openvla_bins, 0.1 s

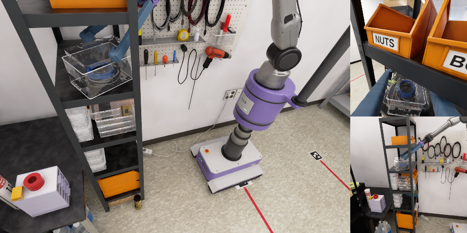R -285 -266 719, -62 77 -14, -75 -54 39, 160. Camera 1119, 10 -69 -72

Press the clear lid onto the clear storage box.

126 130 126 127 127 129 202
